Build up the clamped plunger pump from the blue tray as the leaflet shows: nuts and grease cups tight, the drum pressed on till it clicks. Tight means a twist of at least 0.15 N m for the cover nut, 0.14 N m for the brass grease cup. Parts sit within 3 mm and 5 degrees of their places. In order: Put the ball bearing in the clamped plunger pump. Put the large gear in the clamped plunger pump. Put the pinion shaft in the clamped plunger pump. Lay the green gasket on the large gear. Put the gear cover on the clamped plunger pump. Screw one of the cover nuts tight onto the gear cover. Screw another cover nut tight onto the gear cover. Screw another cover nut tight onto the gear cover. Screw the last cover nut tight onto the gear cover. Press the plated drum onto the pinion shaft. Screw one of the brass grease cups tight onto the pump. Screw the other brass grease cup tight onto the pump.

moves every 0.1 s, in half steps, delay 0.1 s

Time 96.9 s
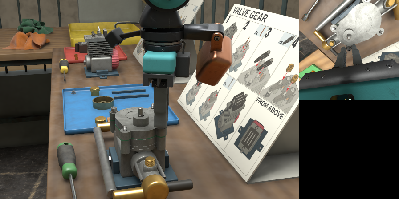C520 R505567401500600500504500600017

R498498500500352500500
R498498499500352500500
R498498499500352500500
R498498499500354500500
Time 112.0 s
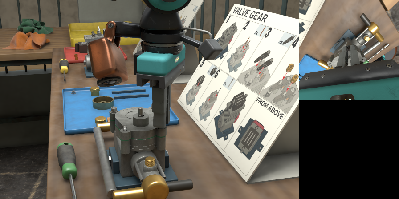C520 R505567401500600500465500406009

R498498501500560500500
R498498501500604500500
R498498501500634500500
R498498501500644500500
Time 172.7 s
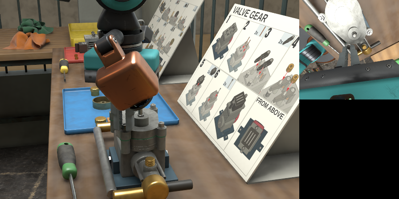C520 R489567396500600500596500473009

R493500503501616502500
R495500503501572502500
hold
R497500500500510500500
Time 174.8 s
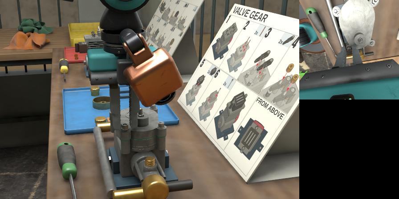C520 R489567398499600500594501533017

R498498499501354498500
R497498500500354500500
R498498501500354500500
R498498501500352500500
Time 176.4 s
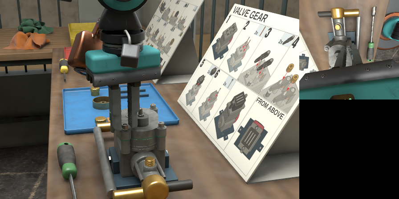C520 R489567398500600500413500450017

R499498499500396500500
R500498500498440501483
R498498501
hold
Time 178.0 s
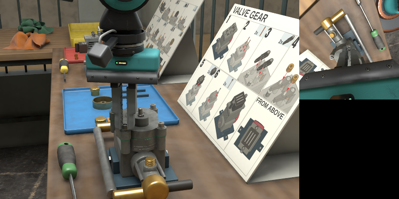C520 R489567398499600500402499520009

R498498501499646498500
R498498501499646498500
R500498500499648499500
R498498499500648500500
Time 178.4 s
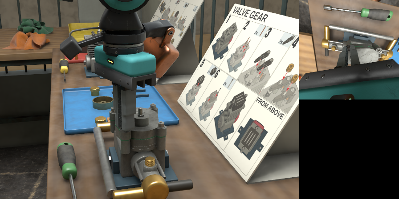C520 R489567398499600500449500586009

R498498499501648498500
R498498500500646498500
R498498500498646498500
R498498501498646501500
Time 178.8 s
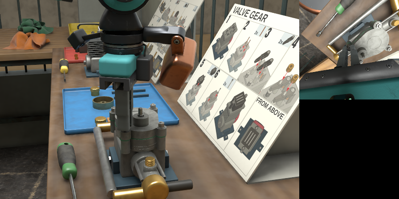C520 R489567398500600501529499596009

R498498501498648501500
R499498498500648500500
R498498499500648500500
R498498499500646500500
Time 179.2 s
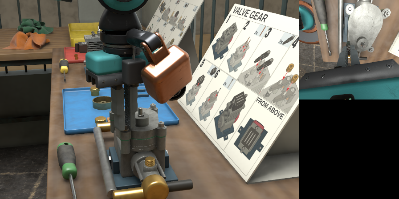C520 R489567398500600500590500543009

R498498500500646500500
R498498500500646502500
R498498500500646502500
R498498501501614502500
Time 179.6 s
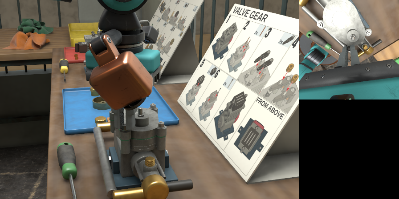C520 R489567398500600500593500463009

R497498499500570500500
hold
hold
hold
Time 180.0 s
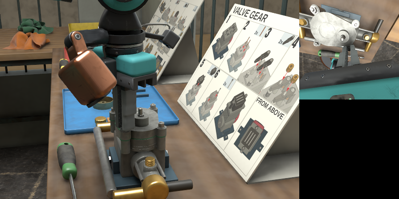C520 R489567398500600500563500422009

hold
R498498499500500500510
R498498499500500500508
hold
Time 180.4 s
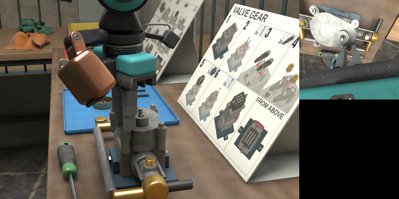C520 R489567398500600500562500422018

hold
R499498502500486500500
R497498500500444500500
R497498500500400500500
R499498499500368500500
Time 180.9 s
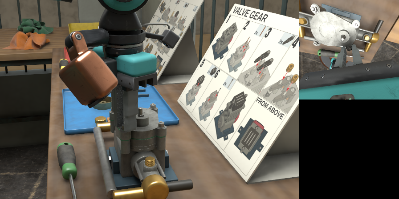C520 R489567398500600500569500427017

R499498498500358500500
R500498500500354500500
R498498501500354500500
R498498500500352498500
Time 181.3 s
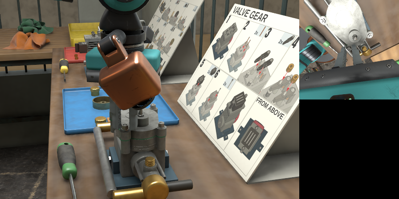C520 R489567398500600500600500494017

R498498500500352498500
R498498499501352498500
R497498501500354500500
R497498500500354500500
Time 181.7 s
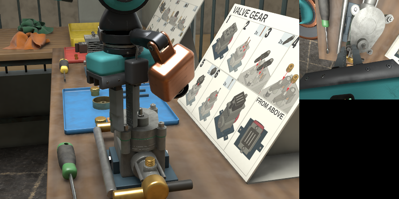C520 R489567398500600500571500570017

R497498499500354500500
R497498499500352500500
R498498498502352500500
R498498500502354500500
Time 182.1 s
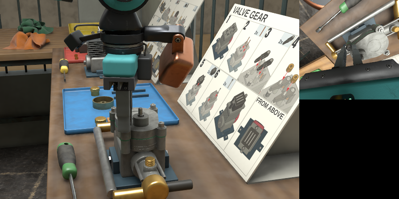C520 R489567398500600499496501600017

R498498500502354500500
R500498500500354500500
R500498500500352500500
R500498500500352500500
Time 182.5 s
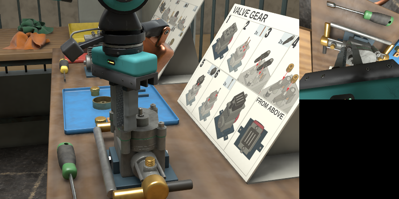C520 R489567398500600500424500565017

R497498499500352500500
R498498499500354500500
R498498500500354500500
R498498500500354500500
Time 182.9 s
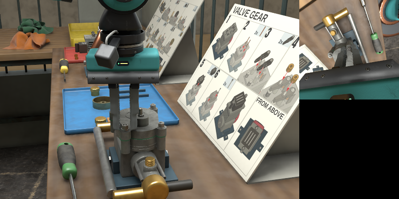C520 R489567398500600500401500487017

R498498499500354500500
R498498499500360500500
R499498499499398501500
R498498501498444501483
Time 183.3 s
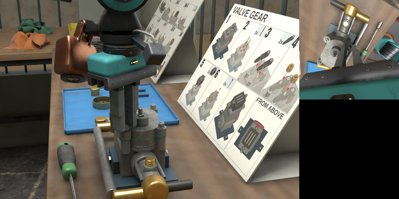C520 R489567398500600500442501418017

R498498501
hold
hold
R498498501500508500500
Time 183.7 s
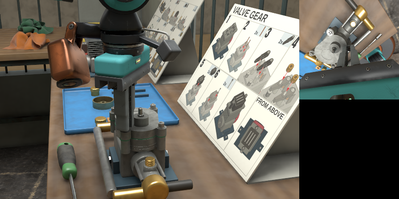C520 R489567398500600500464500407010

R498498501500546500500
R498498501502590499500
R498498501500626500500
R497498499502642499500
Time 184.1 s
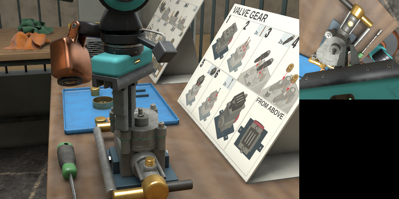C520 R489567398500600500446499416009

R497498500500646500500
R497498500501648498500
R498498499501646498500
R498498500500646498500
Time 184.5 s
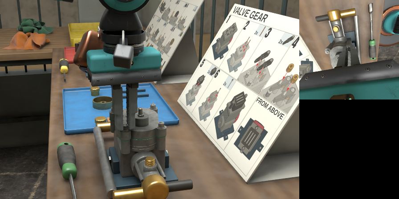C520 R489567398500600500402499481009

R498498500500646500500
R498498500500648500500
R498498501500648500500
R498498501499648498500
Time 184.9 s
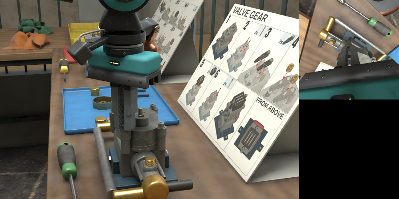C520 R489567398499600500420500559009

R500498500498646499500
R500498500498646499500
R498498499500646500500
R498498500500648498500
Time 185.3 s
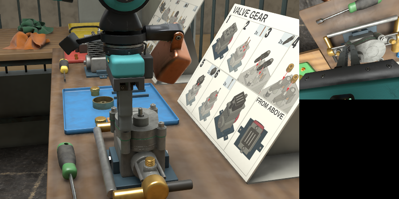C520 R489567398499600500480500598009

R498498500500648498500
R500498500499648498500
R500498500500646500500
R499498499499646501500
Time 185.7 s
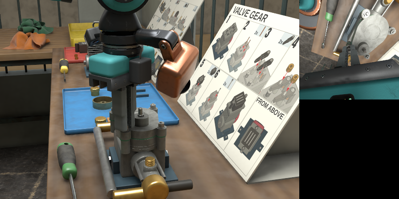C520 R489567398500600500567500574009

R498498499499646502500
R498498499500648500500
R498498500500648500500
R498498500500648500500
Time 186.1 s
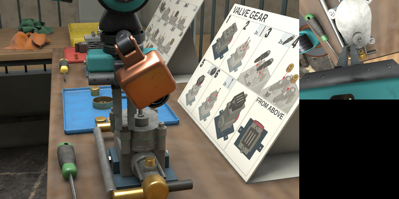C520 R489567398500600500600500501009

R498498500500644500500
R497498499500610500500
hold
hold
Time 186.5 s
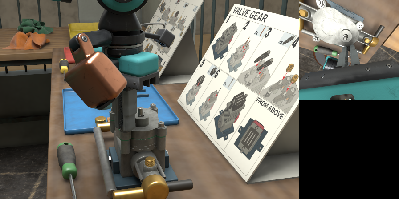C520 R489567398501600500571500429009

hold
R498498499499502502500
hold
hold
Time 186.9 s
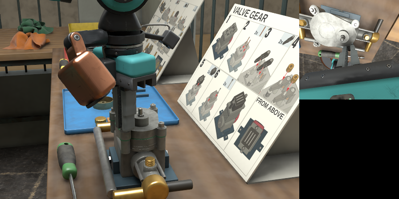C520 R489567398501600500563500422009

R498498499500500500500
R498498499500500500510
R498498499500500500508
hold
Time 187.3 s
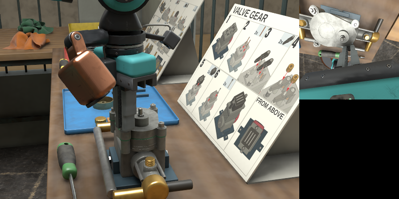C520 R489567398500600500562500422015

hold
R497498500500482500500
R497498500500440500500
R497498500500396500500
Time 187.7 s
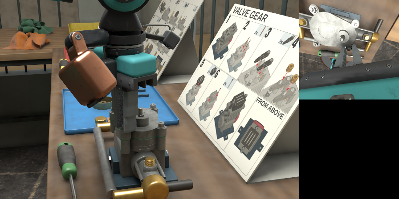C520 R489567398500600500566500425017

R499498501500368500500
R500498500500356500500
R498498501500354500500
R498498499502352500500
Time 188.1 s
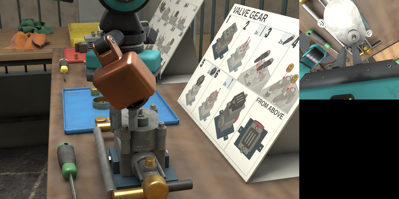C520 R489567398500600500599500486017

R498498500502352500500
R498498500500352498500
R498498499501354498500
R498498499501354498500
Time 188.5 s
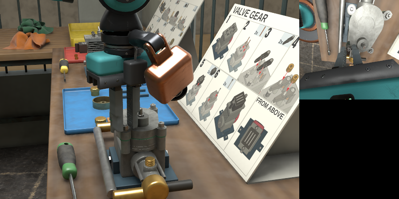C520 R489567398500600500577500564017

R499498499500354500500
R497498499500354500500
R498498501500352500500
R498498500500352500500
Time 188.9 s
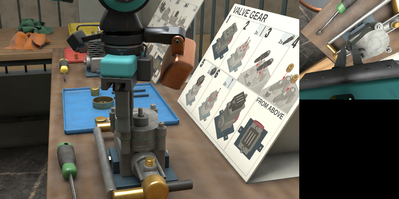C520 R489567398500600500505500600017

R498498500500352500500
R498498499500354500500
R498498499502354501500
R498498499502354501500
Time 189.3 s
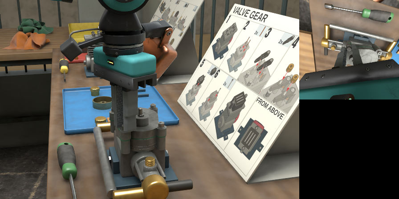C520 R489567398500600499429500571017

R499498498500354500500
R497498499500352500500
R498498501500352500500
R498498500500352500500
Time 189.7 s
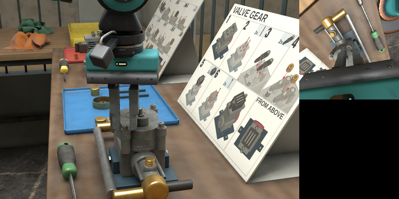C520 R489567398500600500400500495017

R500498500500354500500
R498498499500354500500
R498498499500364500500
R497498500499404501500
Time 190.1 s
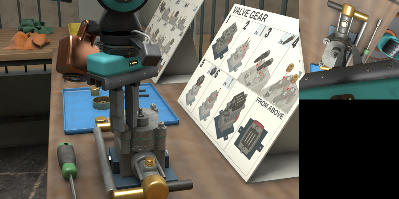C520 R489567398500600500436500423017

R497498499498448501483
hold
R500498500500496500500
hold
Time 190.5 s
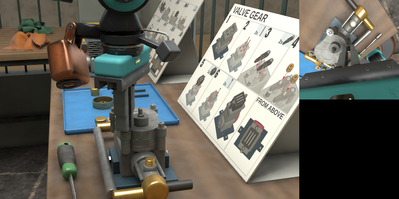C520 R489567398500600500464500407010

R500498500500512500500
R500498500500552500500
R500498500500596500500
R500498500500630500500
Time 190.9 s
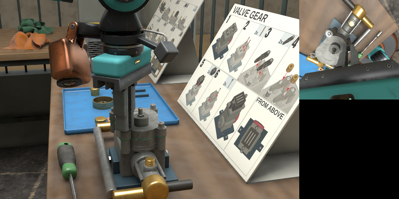C520 R489567398499600500452500412009

R499498498499642498500
R499498499499646499500
R498498499499648497500
R498498499501648498500
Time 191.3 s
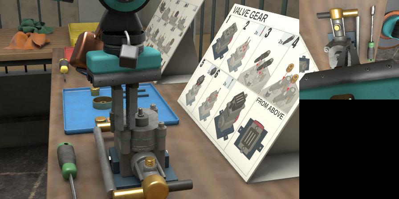C520 R489567398499600500407499462009

R498498500500648498500
R498498500500646500500
R498498500500646500500
R497498499500646500500
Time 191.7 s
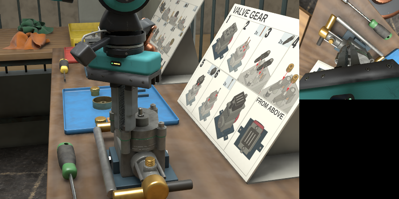C520 R489567398500600500415500553009

R497498500499648498500
R498498499498648499500
R498498499498648499500
R498498499500646500500
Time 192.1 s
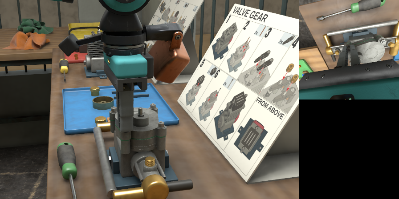C520 R489567398500600500482500598009

R498498500500646500500
R498498500500646498500
R498498501499648498500
R498498501500648500500
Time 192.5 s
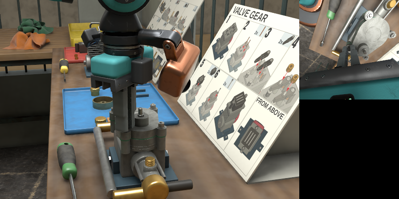C520 R489567398500600500551500586009

R497498500500648500500
R497498500500646500500
R498498499499646502500
R498498500500646502500
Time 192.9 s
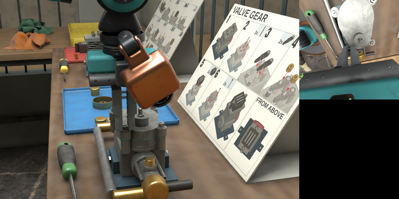C520 R489567398500600500600500509009

R498498500500648502500
R498498500500642500500
R498498501500606500500
R498498501500560500500
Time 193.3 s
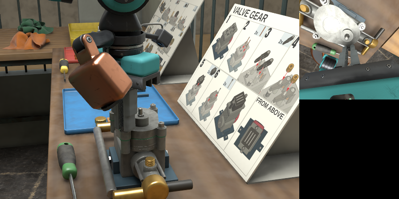C520 R489567398500600500575500434009

hold
hold
hold
hold
R500498500500500500510
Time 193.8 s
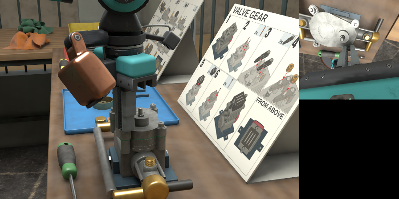C520 R489567398500600500563500422009

R500498500500500500508
hold
hold
R497498500500478500500
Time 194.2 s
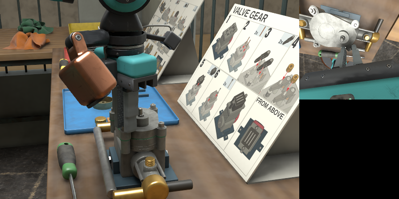C520 R490567398500600500562500422017

R497498500500436500500
R497498500500392500500
R497498500501366499500
R497498500502356499500
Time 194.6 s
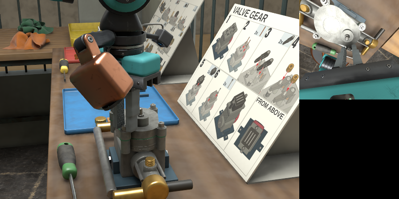C520 R489567398500600500586500450017

R497498499500354500500
R498498498500352500500
R498498500500352498500
R498498500500352498500
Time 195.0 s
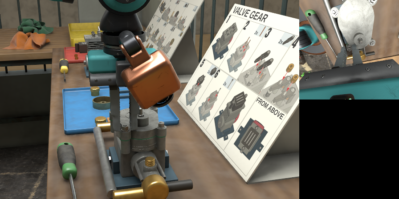C520 R489567398499600500596501530017

R498498499501354498500
R498498499500354500500
R499498499500354500500
R497498499500354500500
